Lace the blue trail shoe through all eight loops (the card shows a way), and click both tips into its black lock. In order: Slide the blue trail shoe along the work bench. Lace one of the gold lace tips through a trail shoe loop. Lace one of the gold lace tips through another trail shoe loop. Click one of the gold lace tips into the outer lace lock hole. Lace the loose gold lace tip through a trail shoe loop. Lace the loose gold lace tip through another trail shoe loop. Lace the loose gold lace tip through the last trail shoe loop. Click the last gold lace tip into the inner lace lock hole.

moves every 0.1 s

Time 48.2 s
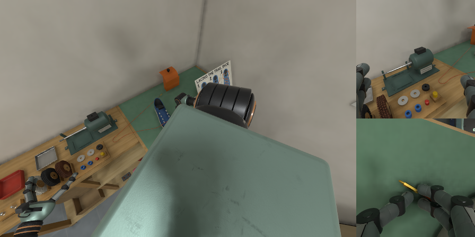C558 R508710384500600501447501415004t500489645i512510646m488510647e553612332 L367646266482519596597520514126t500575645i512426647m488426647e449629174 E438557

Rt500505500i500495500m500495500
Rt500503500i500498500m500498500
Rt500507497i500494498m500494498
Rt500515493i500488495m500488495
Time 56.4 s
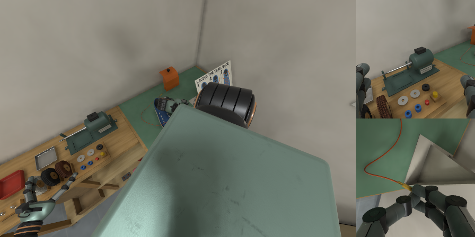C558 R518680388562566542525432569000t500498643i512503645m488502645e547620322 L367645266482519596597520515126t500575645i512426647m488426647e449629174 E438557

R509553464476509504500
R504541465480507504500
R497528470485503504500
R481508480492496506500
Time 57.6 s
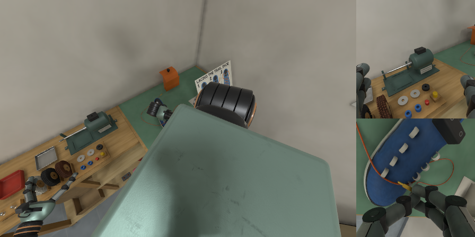C558 R483685371524588541533453582000t500498643i512503645m488502645e540626312 L367646266482519596597520514126t500575645i512426647m488426647e449629174 E438557

hold
hold
R502500500
hold
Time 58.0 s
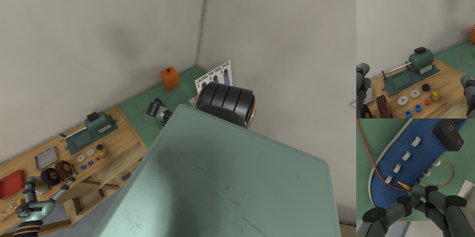C558 R482684372522589541534454582000t500498643i512503645m488502645e540627311 L367645266482519596597520514126t500575645i512426647m488426647e449629174 E438557

hold
R500506507500500501500
R500513514
R499514512
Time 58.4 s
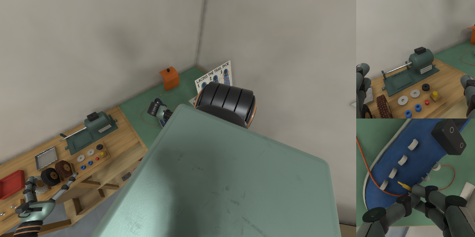C558 R482688375522589541535454582000t500498643i512503645m488502645e539626313 L367646266482519596597520515126t500575645i512426647m488426647e449629174 E438557

R497510504
R496507498
R496505496
R495504495
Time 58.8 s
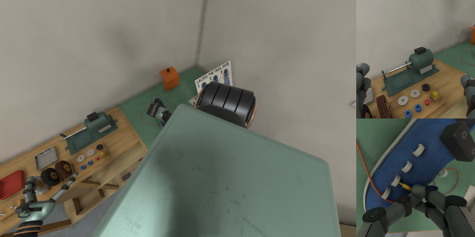C558 R480691375522589541535454582000t500498643i512503645m488502645e536627312 L367645266482519596597520515126t500575645i512426647m488426647e449629174 E438557

R493503495
R491502495
R491501495
R494500496501500501500
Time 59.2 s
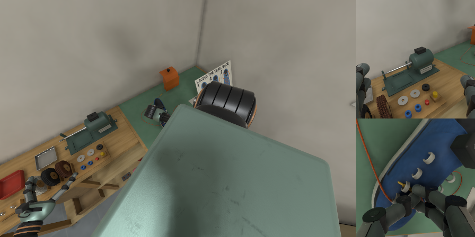C558 R476693373521589541535454582000t500498643i512503645m488502645e532628310 L367646266482519596597520515126t500575645i512426647m488426647e449629174 E438557

hold
hold
hold
hold
hold
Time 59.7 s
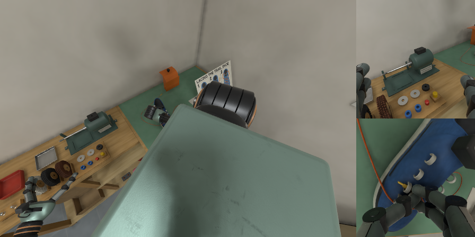C558 R476693373521589542535454581000t500498643i512503645m488502645e532628309 L367645266482519596597520514126t500575645i512426647m488426647e449629174 E438557

R501499501
hold
hold
hold
R502498501t500513492i500488494m500489494
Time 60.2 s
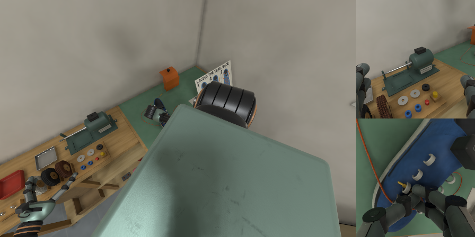C558 R476692374521589542535454581000t500498643i512503645m488502645e532628309 L367646266482519596597520514126t500575645i512426647m488426647e449629174 E438557

R503497501t500503497i500497498m500498498
R503496500t500491501i500507500m500508501
R501492498t500487502i500511501m500511501
R499480492i500512502
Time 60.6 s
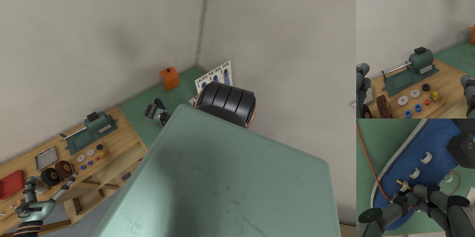C558 R477691374521589542535454581000t500492644i512507645m488507645e533628310 L367645266482519596597520514126t500575645i512426647m488426647e449629174 E438557

R496469487i500507501
R497475489m500503501
R500489494
hold
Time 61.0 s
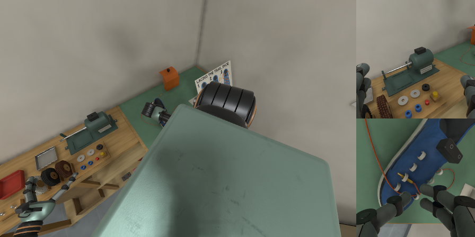C558 R476682370521589542535454581012t500485645i512514646m488514647e534628309 L367645266482519596597520515126t500575645i512426647m488426647e449629174 E438557

R501500500
hold
hold
Rt500497502i500503502m500503501
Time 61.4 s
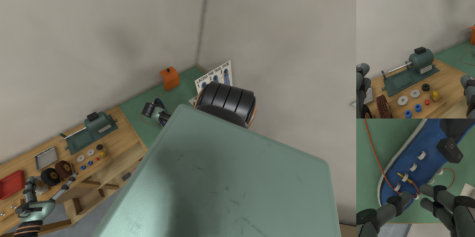C558 R476683370521589542535454581012t500485645i512514646m488514647e534628309 L367646266482519596597520514126t500575645i512426647m488426647e449629174 E438557

Rt500483505i500517505m500517504
Rt500461505i500534504m500536504
Rt500452501i500550500m500552500
Rt500458496i500541497m500541497
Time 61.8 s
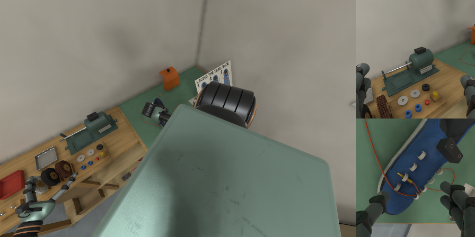C558 R476682370521589542535454581093t500444651i512553651m488555652e534628309 L367645266482519596597520514126t500575645i512426647m488426647e449629174 E438557

Ri500530495m500528495
Rt500486495i500514496m500513496
hold
hold
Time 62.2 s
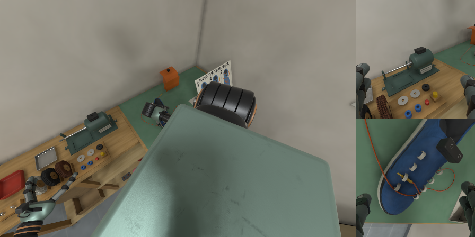C558 R476682370521589542535454581126t500425645i512574647m488573647e534628309 L367646266482519596597520514126t500575645i512426647m488426647e449629174 E438557

Rt500499500
R500498500498491494500t500510500i500492500m500492500
R499497501494474484500t500514501i500488500m500488500
R497496502491461477500t500512500i500489500m500489500
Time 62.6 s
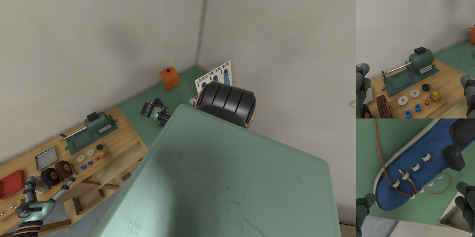C558 R475682371523588542509455589112t500435646i512564647m488564647e532628309 L367645266482519596597520514126t500575645i512426647m488426647e449629174 E438557

R497497502489457474500t500508499i500490499m500490499
R497498501488456473500t500506500i500489500m500489500
R498499501488457473500t500506500i500489500m500489500
R498499501487458473500t500506500i500488500m500488500
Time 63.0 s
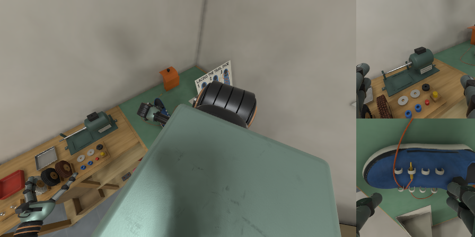C558 R474681372530585544442480579092t500443646i512552647m488552647e527629308 L367646266482519596597520515126t500575645i512426647m488426647e449629174 E438557

R497501500486459473500t500507500i500488497m500488497
R496501500485459473500t500507500i500488493m500488493
R495502500485459473500t500508500i500487487m500487487
R494502500484459473500t500508498i500488487m500488487
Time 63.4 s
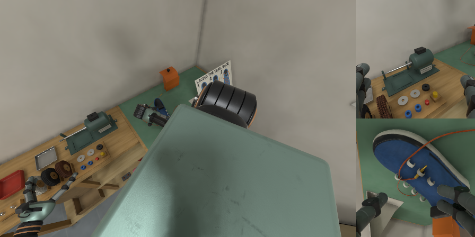C558 R472682372536582545409522534067t500451646i512535637m488535637e521629306 L367646266481519596597520515126t500575645i512426647m488426647e449629174 E438557

R495504499483460473500t500509494i500490490m500490490
R494505499483461473500t500509491i500490496m500490496
R494506498482461473500t500511488i500491499m500491499
R494507497481461473500t500511489i500488500m500488500
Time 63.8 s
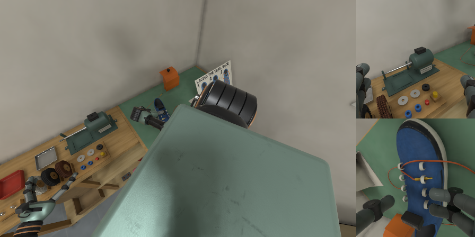C558 R470685372542578546422557474042t500465635i512524631m488523631e514629305 L367646266481519596597520515126t500575645i512426647m488426647e449629174 E438557

R494509496480460472500t500509493i500488500m500488500
R493511496480461472500t500507496i500494499m500494499
R492512495480462473500t500506499i500495500m500495500
R492512495479462472500t500505500
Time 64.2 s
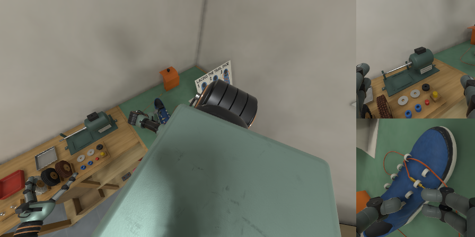C558 R467690370546575548475563426024t500474629i512515631m488515631e508628303 L367646266481519596597520515126t500575645i512426647m488426647e449629174 E438557

R491513493479461471500t500511500i500498500m500498500
R493510494483469478500t500503499m500498499
R497505496491484489500t500506497i500495497m500495497
R500500499498495497500t500505500i500499500m500499500
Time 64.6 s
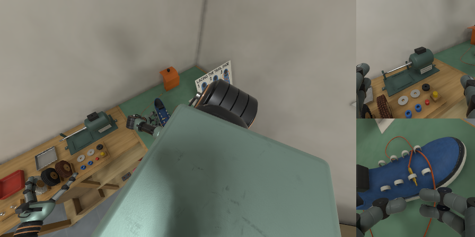C558 R464693369548572550518548414014t500481628i512512630m488511629e503627302 L367646266482519596597520515126t500575645i512426647m488426647e449629174 E438557

Rm500501501
Rt500502501m500502501
R505503503t500503499i500498499m500498499
R512510507t500502500i500501500m500501500
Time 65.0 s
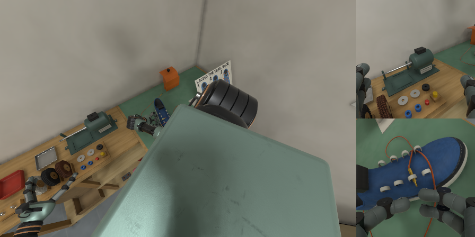C558 R465694369548572551518548414009t500485629i512511630m488511630e503627302 L367646266482519596597520515126t500575645i512426647m488426647e449629174 E438557

R516514510
R513512508499500501500
R509509506
R505505504
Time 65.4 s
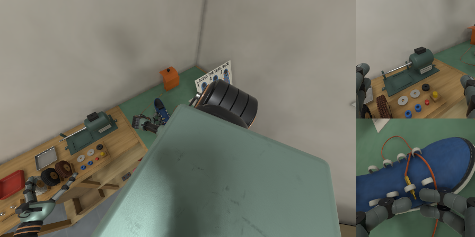C558 R470699372547573550518548414009t500486629i512513630m488513630e505628304 L367645266482519596597520514126t500575645i512426647m488426647e449629174 E438557

R503502502
hold
hold
hold
R501500500t500504500i500496500m500496500
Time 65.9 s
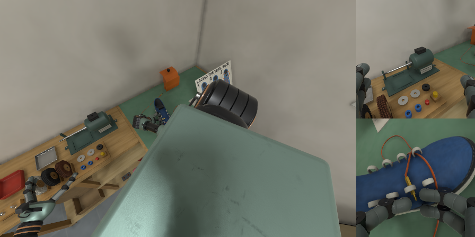C558 R470699373547573550518548414009t500486629i512513630m488513630e506628305 L367646266482519596597520515126t500575645i512426647m488426647e449629174 E438557

Ri500495500m500495500
Rt500504500
Rt500504500i500495500m500495500
Ri500495500m500495500
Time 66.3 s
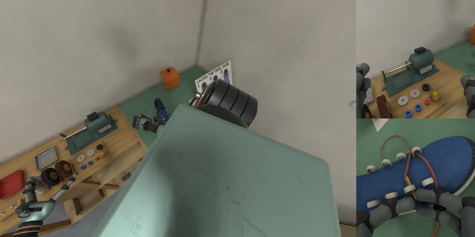C558 R470700373547573550518548414000t500491629i512507631m488507630e506627305 L367646266482519596597520514126t500575645i512426647m488426647e449629174 E438557

Rt500504500
Rt500500499i500499499m500499499
Rt500503498i500496498m500497498
Rt500503497i500495497
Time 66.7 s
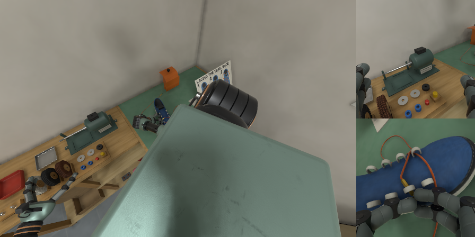C558 R470700373547573550518548414000t500493628i512506631m488504630e506627305 L367646266482519596597520514126t500575645i512426647m488426647e449629174 E438557

Rt500504498m500497499
Rm500497499
Rt500504498i500495497
Ri500494497m500497498
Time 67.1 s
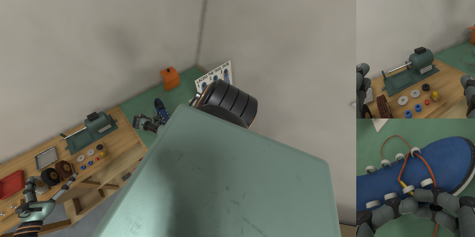C558 R470700373547573550518548414000t500494628i512505630m488503629e506627305 L367646266482519596597520515126t500575645i512426647m488426647e449629174 E438557

R500498500500502503500t500505497m500497498
R498498499500505507500t500502499i500496498m500498499
R497499499499507510500i500497499m500499500
R497499498499507512500t500501499
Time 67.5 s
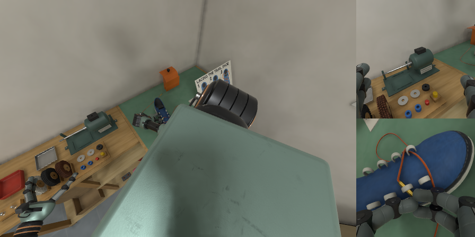C558 R469700372543577546506549413000t500494629i512505630m488503630e507628306 L367645266482519596597520514126t500575645i512426647m488426647e449629174 E438557

R498499498499507513500
R499499498498509514500
R500499498498509514500
R500499499498509515500
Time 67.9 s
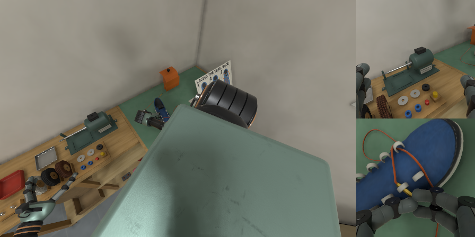C558 R468700372532586540486546412000t500494629i512504630m488503630e513628307 L367646266482519596597520514126t500575645i512426647m488426647e449629174 E438557

R499499499499509514500
R499498499499507512500
R499499498499505508500
R497500498499502504500
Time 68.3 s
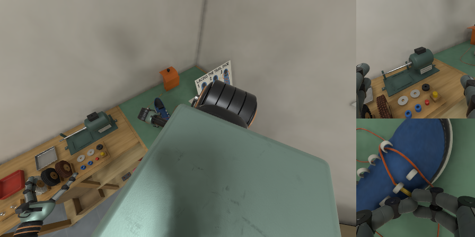C558 R466700371523590537472542414000t500494629i512504630m488503630e519629308 L367645266482519596597520514126t500575645i512426647m488426647e449629174 E438557

R494501498500501502500
R492502498
R491502497
R490502495
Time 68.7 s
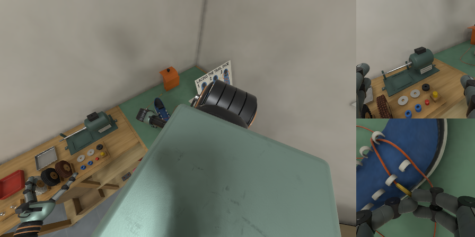C558 R463701370522590537471542414000t500494629i512504630m488503630e516629308 L367646266482519596597520515126t500575645i512426647m488426647e449629174 E438557

R489503494
R488503493
R490502494
R495501496
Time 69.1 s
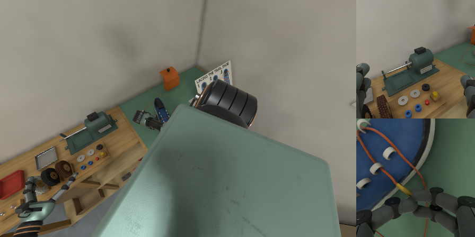C558 R458702368522590537471542414000t500494629i512504630m488503630e511628306 L367646266482519596597520515126t500575645i512426647m488426647e449629174 E438557

hold
hold
hold
R487506490491499504500
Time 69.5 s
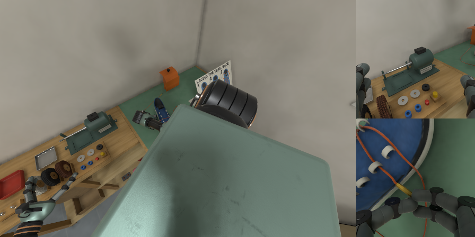C558 R458703368521591536471541414000t500494629i512504630m488503630e511628306 L367645266482519596597520514126t500575645i512426647m488426647e449629174 E438557

R473512480482499507500
R468512477480499508500
R472510479482499508500
R479508483486500507500
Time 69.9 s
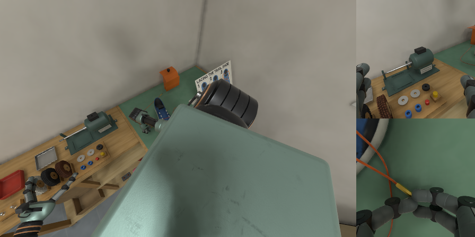C558 R445708359510599511469514406000t500494629i512504630m488503630e504625310 L367646266482519596597520515126t500575645i512426647m488426647e449629174 E438557

R487507488489500506500
R497508493493500504500
R505509497496500502500
R509509502
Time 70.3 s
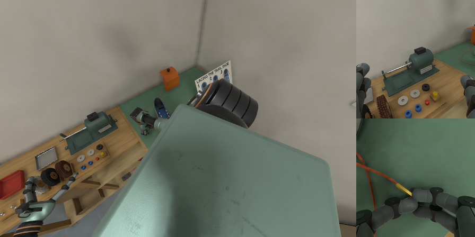C558 R444712356506600503469504405000t500494629i512504630m488503630e501624313 L367645266482519596597520515126t500575645i512426647m488426647e449629174 E438557

R510507506
R507504505501500500500
R504501502
hold
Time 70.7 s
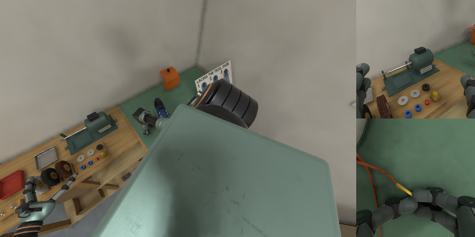C558 R446714358506600503469505405000t500494629i512504630m488503630e502624314 L367646266482519596597520514126t500575645i512426647m488426647e449629174 E438557

hold
Rt500501499i500499499m500500499
Rt500497500i500504500m500504500
Rt500493501i500509501m500509501
Rt500491501i500510501m500510501
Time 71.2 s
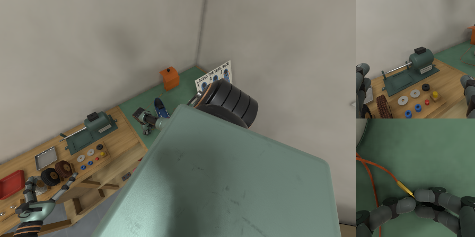C558 R446714358506600503469505405002t500490629i512508631m488508630e502624314 L367646266482519596597520514126t500575645i512426647m488426647e449629174 E438557

hold
Ri500504500
Rt500499500
hold
R501494499
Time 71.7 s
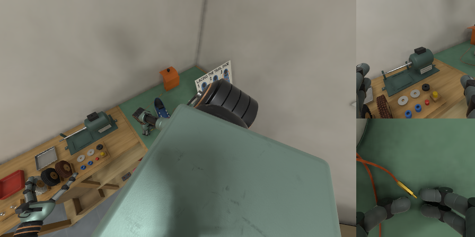C558 R446714358506600503469505405012t500485629i512514631m488514631e502624314 L367646266482519596597520514126t500575645i512426647m488426647e449629174 E438557

R501486499
R501473500
R501459500
R501460500
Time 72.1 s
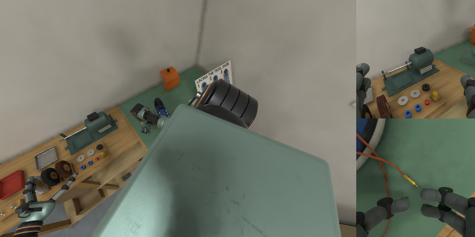C558 R446701358506600504469505405012t500485629i512514631m488514631e507625313 L367645266482519596597520514126t500575645i512426647m488426647e449629174 E438557

R502477499
hold
hold
hold
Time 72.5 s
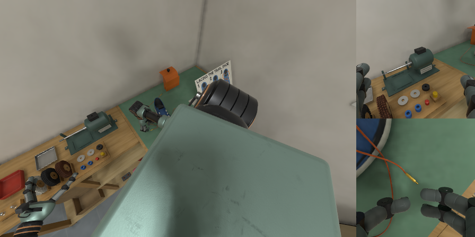C558 R446698358506600503469505405012t500485629i512514631m488514631e509626313 L367646266482519596597520514126t500575645i512426647m488426647e449629174 E438557

hold
hold
Rt500493507i500507506m500507506
Rt500476516i500525516m500525516
Rt500456517i500541517m500541517
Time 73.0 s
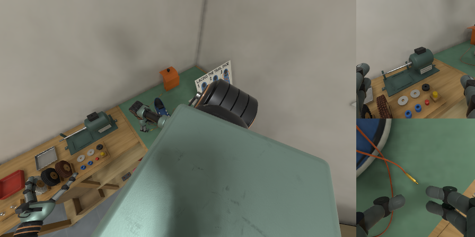C558 R446698358506600503469505405040t500471641i512528642m488528642e508626313 L367645266482519596597520514126t500575645i512426647m488426647e449629174 E438557

Rt500450509i500547510m500548510
Rt500465502i500534502
Rt500480497i500520498m500520498
Rt500492498i500511498m500510498
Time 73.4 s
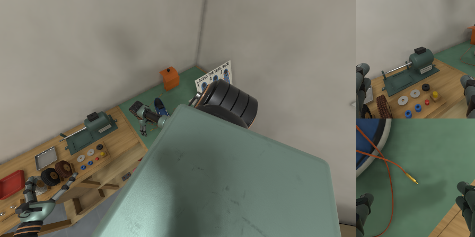C558 R446698358506600503469505405125t500427646i512569648m488569648e508626313 L367646266482519596597520514126t500575645i512426647m488426647e449629174 E438557

hold
Ri500503499
R501499499500503500500t500505501i500496500m500496500
R502499500501520501500t500513500i500488500m500488500
